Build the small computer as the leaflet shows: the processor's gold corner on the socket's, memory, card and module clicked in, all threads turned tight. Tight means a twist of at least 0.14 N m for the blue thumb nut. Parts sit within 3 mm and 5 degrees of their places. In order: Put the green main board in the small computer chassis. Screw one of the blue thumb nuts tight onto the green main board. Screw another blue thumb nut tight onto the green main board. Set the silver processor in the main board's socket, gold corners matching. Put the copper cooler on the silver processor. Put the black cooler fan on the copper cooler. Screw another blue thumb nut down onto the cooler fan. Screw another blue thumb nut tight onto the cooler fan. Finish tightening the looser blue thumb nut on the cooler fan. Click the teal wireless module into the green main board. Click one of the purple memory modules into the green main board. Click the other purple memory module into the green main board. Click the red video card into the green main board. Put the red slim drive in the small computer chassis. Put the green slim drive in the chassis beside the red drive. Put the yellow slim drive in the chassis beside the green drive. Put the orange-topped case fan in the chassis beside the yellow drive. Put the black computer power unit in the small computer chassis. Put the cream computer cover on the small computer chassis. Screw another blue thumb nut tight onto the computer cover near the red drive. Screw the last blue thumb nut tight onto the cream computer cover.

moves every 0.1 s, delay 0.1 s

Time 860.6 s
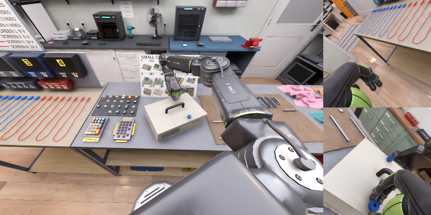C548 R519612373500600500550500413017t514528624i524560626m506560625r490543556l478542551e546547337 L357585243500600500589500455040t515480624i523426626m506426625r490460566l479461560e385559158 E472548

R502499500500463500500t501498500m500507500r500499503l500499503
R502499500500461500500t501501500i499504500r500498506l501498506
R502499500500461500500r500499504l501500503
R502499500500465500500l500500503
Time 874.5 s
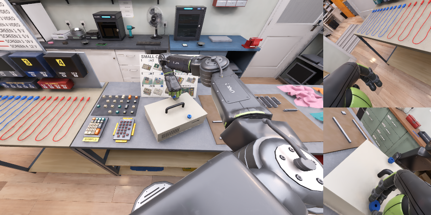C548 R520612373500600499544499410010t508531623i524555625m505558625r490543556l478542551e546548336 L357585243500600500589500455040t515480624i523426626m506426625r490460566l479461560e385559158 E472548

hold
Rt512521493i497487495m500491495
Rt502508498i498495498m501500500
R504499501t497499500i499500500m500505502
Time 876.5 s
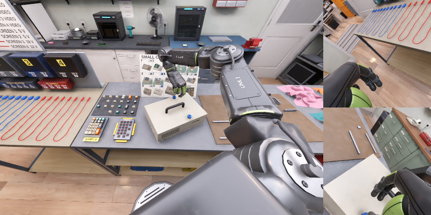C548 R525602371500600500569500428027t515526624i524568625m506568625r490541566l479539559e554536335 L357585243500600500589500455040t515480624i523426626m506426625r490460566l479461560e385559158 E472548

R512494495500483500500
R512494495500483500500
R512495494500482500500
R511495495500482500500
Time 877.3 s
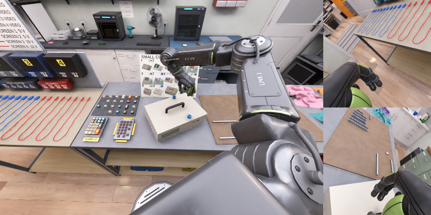C548 R534598367500600500597500475027t515526624i524568625m506568625r490541566l479539559e569531331 L357585243500600500589500455040t515480624i523426626m506426625r490460566l479461560e385559158 E472548

R511495495500482500500
R511495495499482500500
R512495495499483500500e518495491
R512495495500483500500
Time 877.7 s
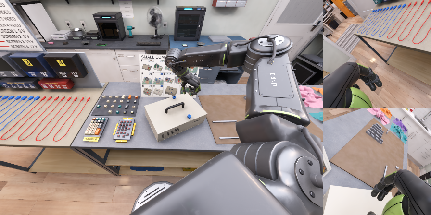C548 R539596365500600499600500503027t515526624i524568625m506568625r490541566l479539559e577529327 L357585243500600500589500455040t515480624i523426626m506426625r490460566l479461560e385559159 E472548

R511495495501482500500
R512495494500482500500
R512494494500483500500
R511495495500483500500
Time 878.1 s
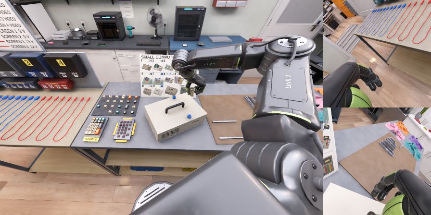C548 R543594363500600499595500530027t515526624i524568625m506568625r490541566l479539559e586530322 L357585243500600500589500455040t515480624i523426626m506426625r490460566l479461560e385559159 E472548

R511495495500482500500
R512494495500482500500
R512495495500483500500
R511495495500483500500
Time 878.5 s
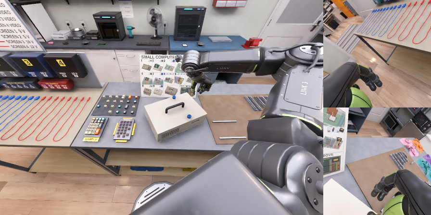C548 R548592361500600499584501554027t515526624i524568625m506568625r490541566l479539559e597533316 L357585244500600500589500455040t515480624i523426626m506426625r490460566l479461560e385558159 E472548

R511495494500482500500
R511495494500482500500
R511495495501482500500
R511495495501482500500
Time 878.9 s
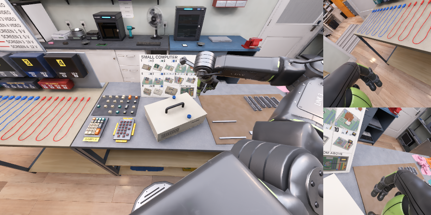C548 R553590359500600499566501575027t515526624i524568625m506568625r490541566l479539559e606541307 L357585244500600500589500455040t515480624i523426626m506426625r490460566l479461560e385558159 E472548

R511495495500482500500
R512494495500482500500
R512495495500483500500
R511495495500482500500
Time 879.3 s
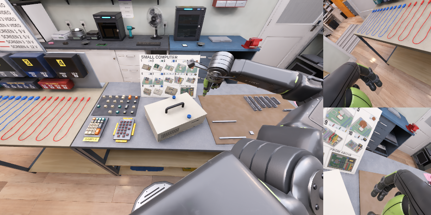C548 R557588357500600500543500590027t515526624i524568625m506568625r490541566l479539559e614551296 L357585244500600500589500455040t515480624i523426626m506426625r490460566l479461560e385559159 E472548

R511495495500482500500
R510495496500483500500
R508496497500487500500
R506497498500491500500
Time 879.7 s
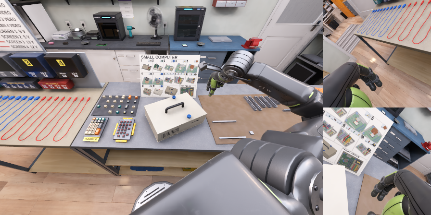C548 R562586355500600500518500598027t515526624i524568625m506568625r490541566l479539559e617560288 L357585244500600500589500455040t515480624i523426626m506426625r490460566l479461560e384559159 E472548

R503498498500495500500
hold
hold
hold
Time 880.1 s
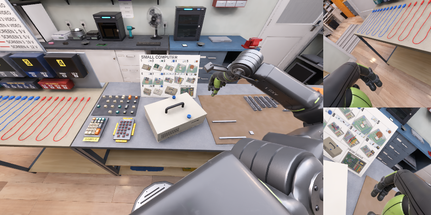C548 R563586355500600500512500599027t515526624i524568625m506568625r490541566l479539559e618561286 L357585244500600500589500455040t515480624i523426626m506426625r490460566l479461560e384559159 E472548

hold
hold
R498500500
hold
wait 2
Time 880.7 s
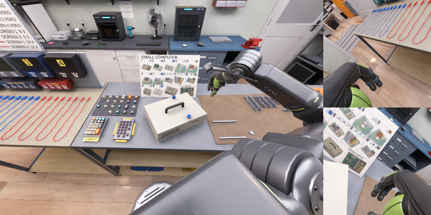C548 R562586355500600500512500599027t515526624i524568625m506568625r490541566l479539559e618561286 L357585244500600500589500455040t515480624i523426626m506426625r490460566l479461560e384559159 E472548

hold
hold
hold
hold
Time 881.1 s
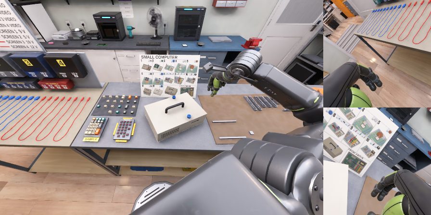C548 R562586355500600500512500599027t515526624i524568625m506568625r490541566l479539559e618561286 L357585244500600500589500455040t515480624i523426626m506426625r490460566l479461560e384559159 E472548

hold
hold
hold
hold
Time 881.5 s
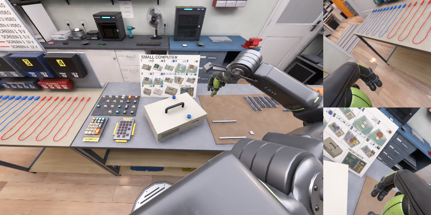C548 R562586355500600500512500599027t515526624i524568625m506568625r490541566l479539559e618561286 L357585244500600500589500455040t515480624i523426626m506426625r490460566l479461560e384559159 E472548

done
